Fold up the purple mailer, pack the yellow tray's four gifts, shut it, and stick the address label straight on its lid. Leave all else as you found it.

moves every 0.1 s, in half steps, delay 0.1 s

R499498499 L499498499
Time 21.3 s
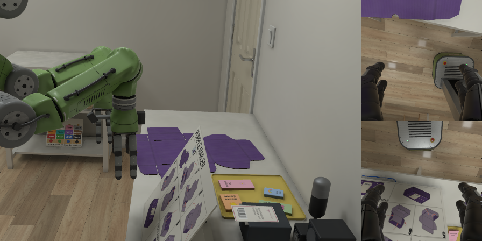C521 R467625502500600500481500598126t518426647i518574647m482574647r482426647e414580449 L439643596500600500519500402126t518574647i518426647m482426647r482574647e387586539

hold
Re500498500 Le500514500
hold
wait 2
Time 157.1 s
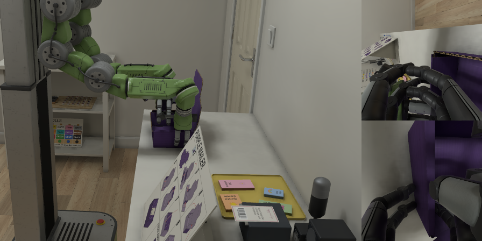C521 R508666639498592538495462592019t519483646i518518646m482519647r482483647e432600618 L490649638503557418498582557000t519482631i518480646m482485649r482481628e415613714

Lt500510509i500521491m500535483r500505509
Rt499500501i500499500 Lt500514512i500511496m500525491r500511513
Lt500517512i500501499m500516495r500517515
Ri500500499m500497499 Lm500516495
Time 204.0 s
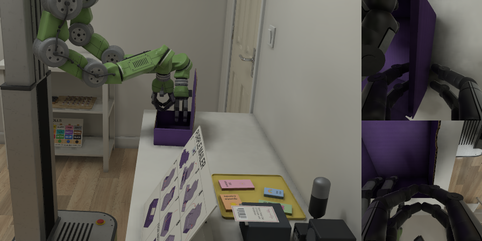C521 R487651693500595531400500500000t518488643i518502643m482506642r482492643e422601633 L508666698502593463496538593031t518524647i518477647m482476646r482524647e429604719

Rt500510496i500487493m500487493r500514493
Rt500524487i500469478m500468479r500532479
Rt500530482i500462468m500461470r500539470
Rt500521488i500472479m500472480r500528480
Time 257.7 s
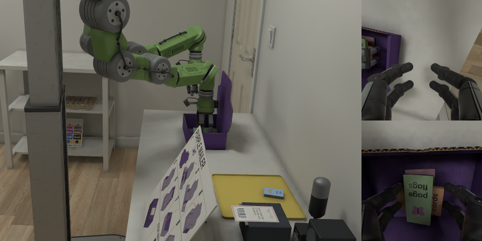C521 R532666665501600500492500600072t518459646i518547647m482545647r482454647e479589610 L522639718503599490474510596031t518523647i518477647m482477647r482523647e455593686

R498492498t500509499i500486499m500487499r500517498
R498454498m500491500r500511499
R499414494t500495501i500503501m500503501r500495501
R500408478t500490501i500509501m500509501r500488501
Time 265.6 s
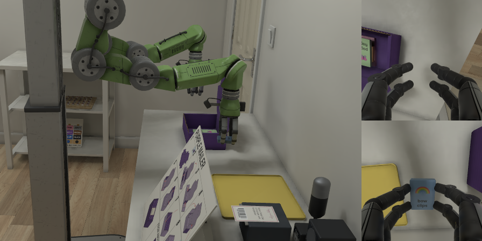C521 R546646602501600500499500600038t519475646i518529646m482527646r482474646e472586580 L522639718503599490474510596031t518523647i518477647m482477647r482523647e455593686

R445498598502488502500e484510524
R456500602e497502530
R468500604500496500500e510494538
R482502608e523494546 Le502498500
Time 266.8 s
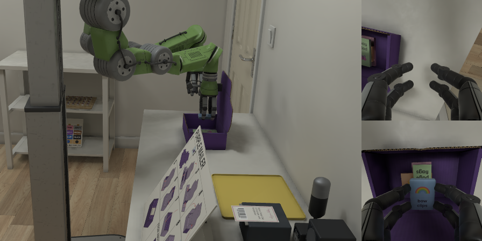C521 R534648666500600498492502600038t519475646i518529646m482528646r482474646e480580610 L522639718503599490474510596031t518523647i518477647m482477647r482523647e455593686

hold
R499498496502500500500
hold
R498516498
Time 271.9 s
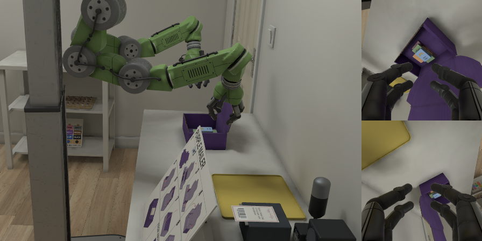C521 R541622591498588547409479535031t519476647i518524647m482524647r482477647e468585570 L524622688514588455573521565032t518524647i518476647m482476647r482524647e449587682

B487527490
B481540486
B477548484
B476553482
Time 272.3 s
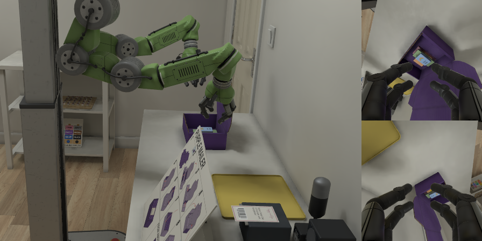C521 R533622597499588548410479538031t519476647i518524647m482524647r482477647e460585577 L518622695513588455575521562032t518524647i518476647m482476647r482524647e444587690

B476553482
B478548483
B482537486
B488525491
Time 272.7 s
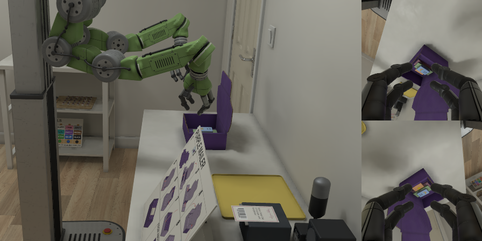C521 R517621613502588547412479543031t519476647i518524647m482524647r482477647e445585595 L508622711511588453578521558032t518524647i518476647m482476647r482524647e434587708

L503498488 B495511496
hold
hold
hold
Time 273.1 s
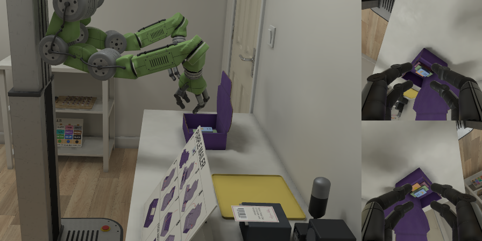C521 R515622614502588547412479544031t519476647i518524647m482524647r482477647e440585600 L507622713510588454579521557032t518524647i518476647m482476647r482524647e431587714

hold
hold
hold
hold
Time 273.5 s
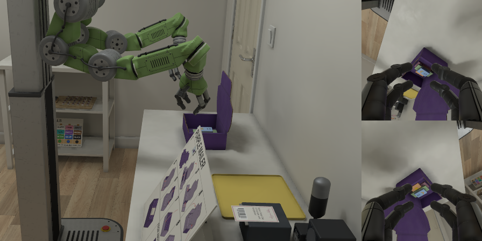C521 R515622614502588547412479543031t519476647i518524647m482524647r482477647e440585600 L507622712510588454579521557032t518524647i518476647m482476647r482524647e431587713

hold
hold
R530500502506488494500 L530498500496512494500
R558498506511478491500 L560498502491524489500
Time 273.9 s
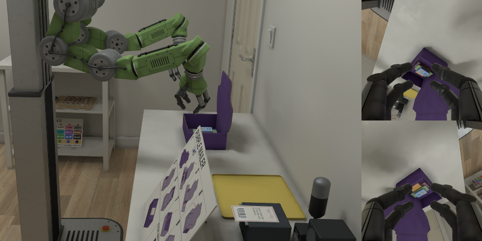C521 R515622614502588548412479543031t519476647i518524647m482524647r482477647e440585600 L507622712510588453580521557032t518524647i518476647m482476647r482524647e431587714

R574498507513474489500 L578500504489530487500
R575500510513474487500 L578502504489530485500
R574500507513474485500 L576500502489528483500
R570498507515476483500 L572498501487526481500
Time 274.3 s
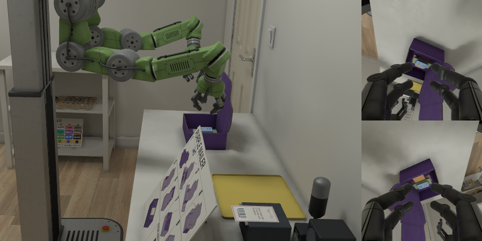C521 R531622616499583556404483522031t519476647i518524647m482524647r482477647e455584597 L524622713506583444592517536032t518524647i518476647m482476647r482524647e447585719

R568496507515476483500 L570496501487526481500
R568496507515476483500 L572498501490526479500
R572498507513478481500 L574498501490526479500
R568500507513480483500 L570500503489524481500
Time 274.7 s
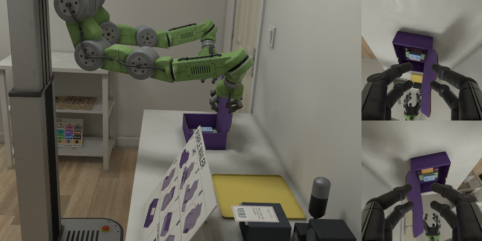C521 R546622618496576565400492503031t519476647i518524647m482524647r482477647e471580594 L540622713504576436599508515032t518524647i518476647m482476647r482524647e463581725

R542498505509488489500 L544498503493514487500
hold
R496496500
hold
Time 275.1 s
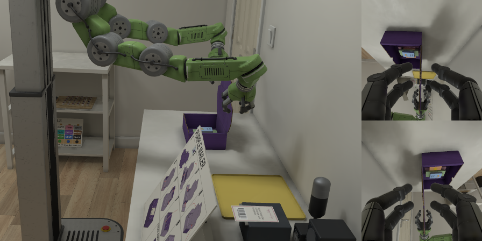C521 R555622619495573568400498495031t519476647i518524647m482524647r482477647e481576592 L548622713503573432600502506032t518524647i518476647m482476647r482524647e473575729

R494498500500500498500
hold
hold
hold
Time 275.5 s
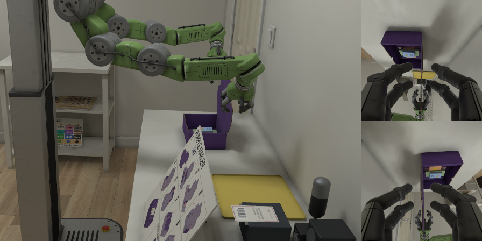C521 R554622619496573568400499495031t519476647i518524647m482524647r482477647e481577592 L547622713504573432600501507032t518524647i518476647m482476647r482524647e472575729

R497516516 L497514482500500498500
R494530530500498500500t500503500i500497500m500497500r500503500 L497530466500498498500t500497500i500503500m500503500r500496500
R493538536500496500500t500505500i500495500m500495500r500505500 L497538460t500495500i500506500m500505500r500494500
R495534534i500495500m500495500r500505500 L499534464500496500500t500495500m500505500
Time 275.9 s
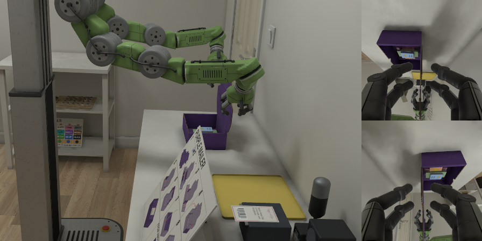C521 R554626623495573568400499494029t519478647i518523647m482522647r482478647e481579593 L548626709505573432600501507030t518522647i518477647m482477647r482522647e472578727

R496530528t500505500i500495500m500495500r500505500 L500530470t500495500i500506500m500505500r500494500
R496524522t500502500i500498500m500498500r500502500 L500524476t500495500i500505500m500505500
R497520520t500509497i500487495m500487495r500513495 L498522478t500491497i500513495m500513496r500487495
R495518520t500502500i500498500m500498500r500502500 L497518480t500498500i500502500m500502500r500499500
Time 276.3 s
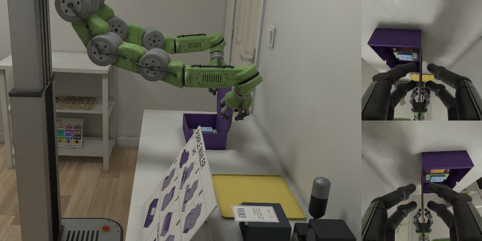C521 R554633629494573568400499493018t519483646i518517647m482517646r482483647e480582596 L548633702505573432600501509016t518516647i518484647m482484647r482516647e471583723

R495510512t500508497i500488496m500488496r500512496 L499510488
Rt500516493i500477489m500477489r500523489
Rt500498502i500504502m500504502r500496502 L496498500
Rt500494503i500506503m500505503r500495503 Lt500497500i500503500m500502500r500497500
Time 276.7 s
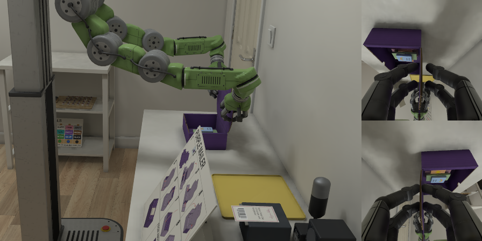C521 R554635631494573568400499493000t519492643i518506643m482507643r482493643e480583597 L549635700505573432600501509013t518514647i518486647m482485646r482515647e471584722

Rt500507497i500489495m500488495r500513494 Lt500495500i500505500m500505500r500495500
R496498502t500523487i500467480m500467480r500533480 Lt500495500i500506500r500494500
Rt500530480i500459469m500459468r500541468 Lt500495500i500506500m500505500r500494500
Rt500527482i500463471m500462470r500539469 Lt500495500i500506500m500505500r500494500
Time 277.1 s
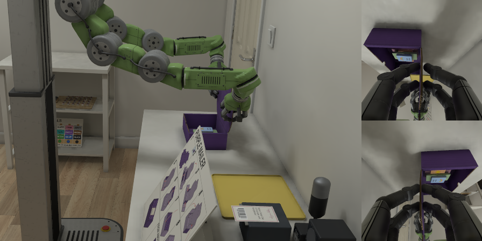C521 R554635631495573568400499493000t519492644i518505643m482506644r482493644e480583597 L548635700505573432600501509003t518509647i518490647m482489647r482510647e470584722

Rt500526483i500464472m500463471r500539470 Lt500495500i500503500m500505500r500495500
Lt500493496i500511494m500510495r500490495
Lt500481489i500529482m500528483r500473483
Lt500471479i500542466m500541468r500460467
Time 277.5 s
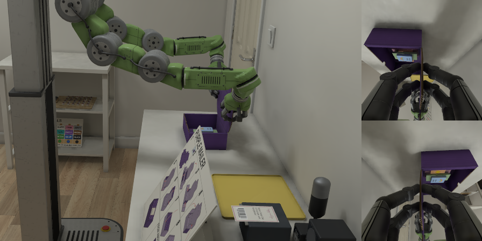C521 R554635631495573568400499493000t519493643i518505643m482506644r482494644e480583597 L548635700505573432600501509000t518507647i518493647m482492647r482506647e470584722

Lt500468477i500544463m500543465r500458464
R496498498500502498500 L496498500500498498500t500469478i500543464r500459465
R490498497500514498500 L492498499500486498500m500542466r500459466
R484498499500526498500 L486498499500474498500
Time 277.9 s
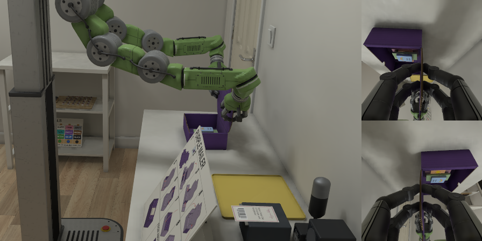C521 R554635631496573568400500495000t519493643i518505643m482506644r482494644e480584597 L549635700507573432599500510000t518505646i518493646m482493645r482505645e470585722

R480498501500534498500 L480496499500466498500
R480498501500534498500 L478496496500464498500
R480498501500534498500 L480498495498466496500
R482500503500534496500 L484500495498466496500
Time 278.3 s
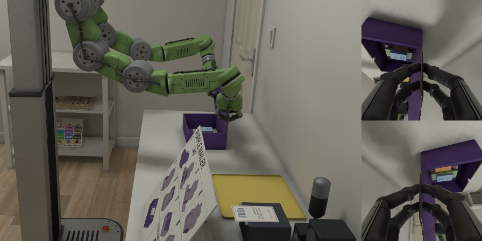C521 R551635631514573567402501519000t519493644i518505643m482506644r482494644e467593599 L545635700524573437594499534000t518505646i518494646m482493645r482505645e458594719

R484502505502536496500 L486500495498466496500
R484500505502536496500 L484500493498466496500
R484500505502536496500 L485500491498466496500
R483500507502534496500 L483500491498466496500
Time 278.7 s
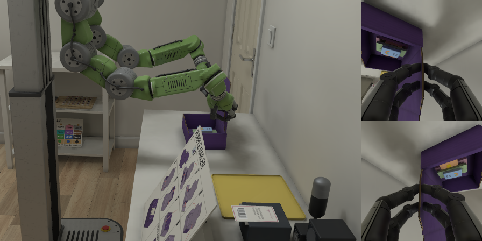C521 R548635631532572561410504543000t519493644i518505643m482506644r482494644e453601601 L543635699541572445582497557000t518505646i518494646m482493645r482505645e445602714

R483500509504534496500 L485500491496466494500
R483500509504536496500 L487500489496466494500
R485502509504536496500 L487502487496464494500
R485502511504534494500 L487502487496464494500
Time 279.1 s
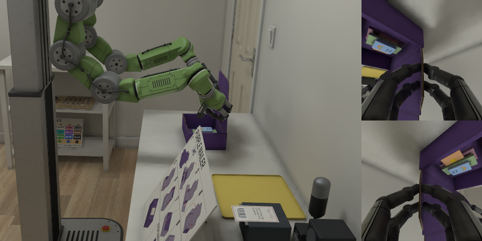C521 R545635633549570552424505565000t519493644i518505643m482506644r482494644e440605604 L541635698556570456565495575000t518506646i518494645m482493645r482505645e433607710

R485502511504534494500 L487502487496466494500
R485502511504534494500 L489502485496466494500
R487502513504534496500 L489502485496466494500
R489502513504536496500 L489504485494466494500
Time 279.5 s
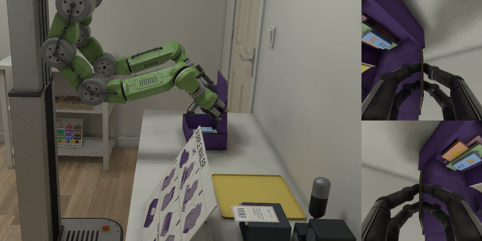C521 R543636634563567539443505582000t519493644i518505643m482506644r482494644e429608606 L539635696568567471544494590000t518506646i518494645m482493645r482505646e422610706

R489502513504536494500 L491504485494466494500
R489502513506534494500 L491504485494466494500
R489502515506534494500 L491504483494466494500
R491502515506534494500 L493504483494466494500
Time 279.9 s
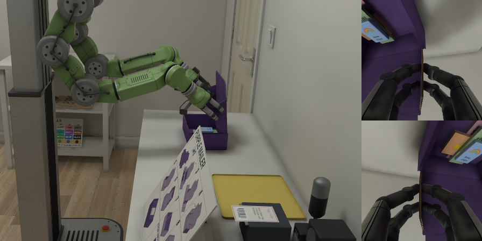C521 R541636636573564524466504594000t519493644i518505643m482506644r482494644e421609606 L537636693576564487520496598000t518506646i518494645m482493645r482505645e415612704

R491502515506534494500 L493504483494466494500
R493502516506534494500 L495504484494466494500
R493502516506534494500 L495504484494466494500
R493502514507532492500 L495506484495468492500
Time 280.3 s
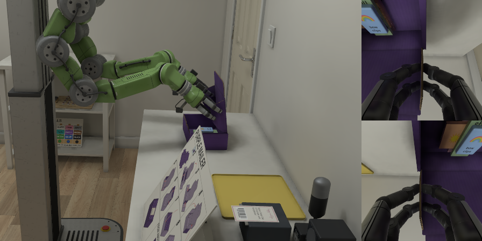C521 R540637638579560507491500600000t519493644i518505643m482506644r482494644e419610607 L536636691580560505494499600000t518505646i518494645m482493645r482505646e412612703

R487508509505520482500 L489512489495480482500
R480516505504508472500 L480518495500494472500
R476520500502500468500 L474520496503500466500
R474520498503498466500 L474522496503500466500i500543466r500459467
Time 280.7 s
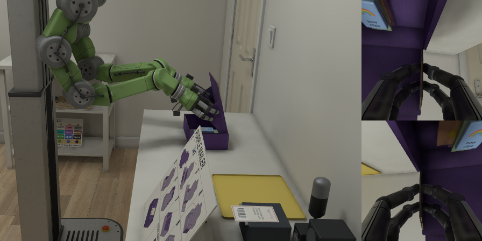C521 R538639639588548498504497600000t519493644i518505643m482506644r482494644e415612605 L534638690587548514482503598000t518505646i518494646m482493645r482505645e408614704

R476524500503498464500 L476526498503502466500
R480526501503498466500 L480530501505502466500
R484528499501496466500 L482532501505504466500
R484528497499496466500 L484532499505504466500
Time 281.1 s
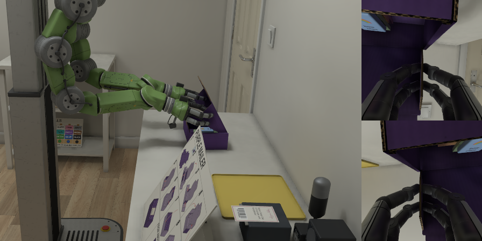C521 R533643639597526500502495600000t519493644i518505643m482506644r482494644e408616601 L530642690596525514484505599000t518505646i518494646m482493645r482505646e399617707

R484528497499496466500 L484532501507504466500
R486524499498496468500 L486530499508506469500
R492514501500496478500 L492520497504506478500
L496510498
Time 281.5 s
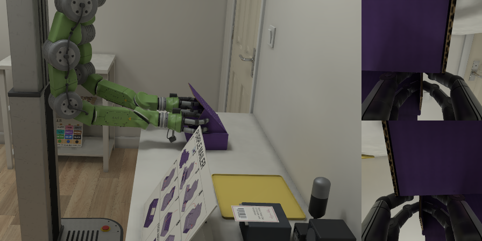C521 R531648638600503503498496600000t519493644i518505643m482505643r482493644e406620599 L527647690599503511489503599000t518505646i518494646m482493645r482505646e396620708

Ri500464473r500539468
hold
Rt500520488i500472481m500470480r500532478
Rt500507497i500489495m500489495r500512495 L500502498502500500500
Rt500499500i500500501m500500501r500500501
R500496502t500499500i500501500m500501500r500499500
Rt500499499i500502499m500502499r500500499
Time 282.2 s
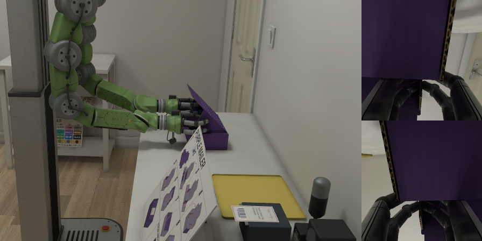C521 R530648638600501503497496600000t519490645i518506644m482506645r482491645e406620600 L527647690599501511489504599000t518505645i518494646m482493645r482505646e397620708

Rt500499499i500502499m500502499r500500499
Rt500498499i500503500m500503500r500499499
hold
Rm500502500r500500499
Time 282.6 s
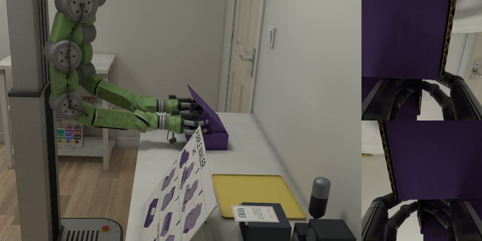C521 R531648639600501503497496600005t519487644i518508643m482509644r482488645e406620600 L527647689599501510490504599000t518505645i518494646m482493645r482505646e397620708

Rr500501499
hold
hold
R492498499r500502499
R462498497t500502500
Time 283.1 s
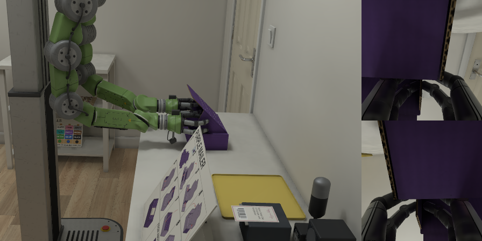C521 R531648639600501503497496600007t519486644i518509644m482510644r482487644e406620600 L527648689599501510490504599000t518505645i518494646m482493645r482505645e397620708

R432498491
R427498479498502504500r500502499
R441496462495506508500t500502499r500502499
R472492440493512514500t500499501i500504501m500503501r500498501
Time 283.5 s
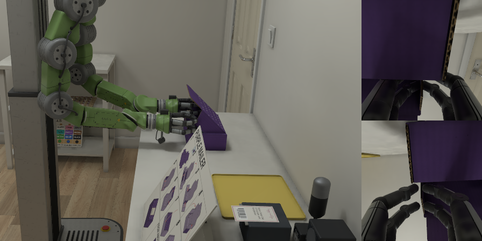C521 R518648635600503502498497600005t519488644i518509644m482510644r482489644e399618593 L527648689599501510490504599000t518505645i518494646m482493645r482505645e397621708

R500490424491518519500t500495502i500508502m500507502r500493502
R511486435492514525500t500488502i500514502m500514502r500487502
R513482455496506532500t500483502i500518502m500518502r500482502
R514478473497500534500t500481501i500520501m500520501r500481501
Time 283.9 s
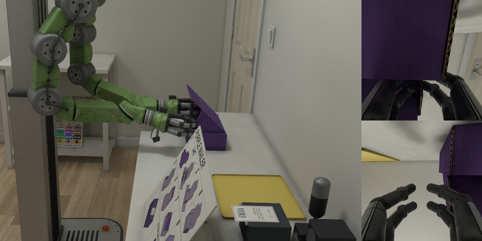C521 R517646621598519492507503600023t519480646i518519646m482520646r482480645e390614592 L527648689599501510490503599000t518505645i518494646m482493645r482505645e397621708

R515476485497496534500t500481501i500520501m500520501r500480501
R517476491497496536500t500482500i500520500m500519500r500481500
R518478495499496536500t500482500i500519500m500519500r500481500
R518478499501494536500t500483500i500519500m500519500r500481500
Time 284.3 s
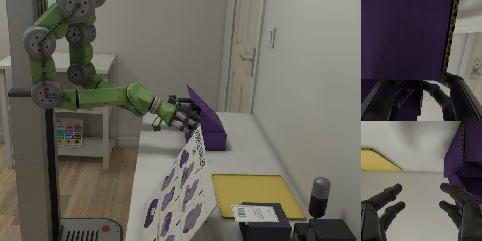C521 R521642618590543494504506600072t519456647i518543647m482543647r482457647e391610597 L527648689599501510490503599000t518505645i518494646m482493645r482505645e397621708

R520478499503490536500t500486500i500515500m500515500r500485500
R522478502510486533500
R524478502516482527500
R526478502518482525500
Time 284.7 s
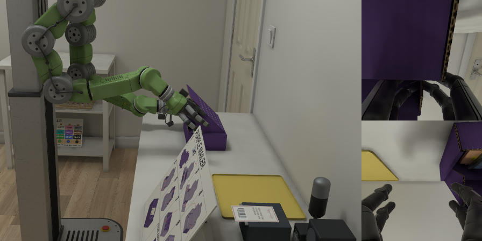C521 R525638618577563503495501600105t519439647i518560647m482560647r482440647e400607602 L527648689599501510490503599000t518505645i518494646m482493645r482505645e397621708

R528476504518482525500
R530478506520482526500
R530478506520482526500
R529480510518480525500
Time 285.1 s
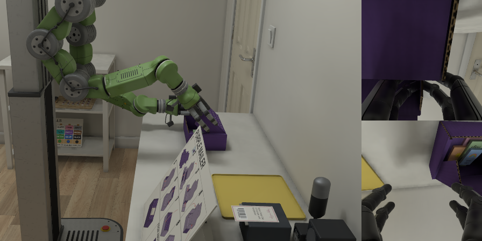C521 R531634619563574523483485597106t519439647i518561647m482561647r482439647e414605605 L527648689599501510490503599000t518505645i518494646m482493645r482505645e397621708

R531482514518480525500
R533484520518482525500
R532488526516482525500
R531496542510476521500
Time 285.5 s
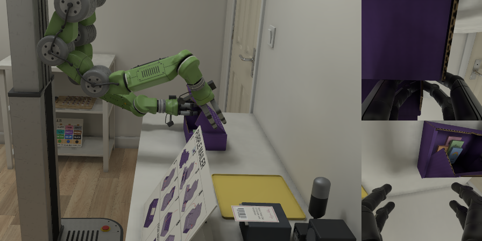C521 R537630623544580540474468591106t519439647i518561647m482561647r482439647e432601604 L527648689599501510490503599000t518505646i518494646m482493645r482505645e397621708

R532504559507470517500
R532514577503468512500
R534522589503468510500
R535526597505466510500
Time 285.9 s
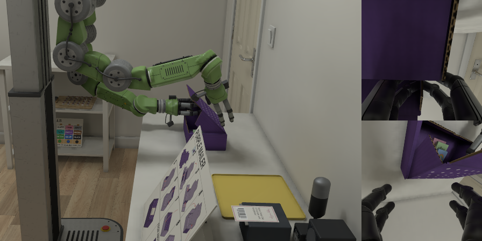C521 R544633637524582552459460582106t519439647i518561647m482561647r482439647e450595605 L527648689599501510490503599000t518505645i518494646m482493645r482505645e397621708

R535526597505466508500
R537526597507468509500
R533526591507470509500
R520514558504482504500
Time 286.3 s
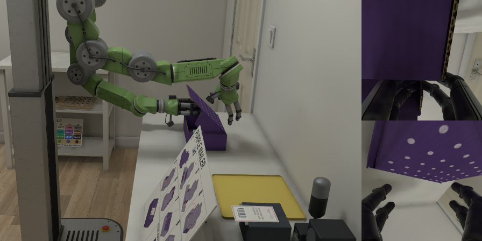C521 R551638658504580559444452568106t519439647i518561647m482561647r482439647e470587611 L527648689599501510490503599000t518505645i518494646m482493645r482505645e397621708

R505504520
hold
L496500500
hold
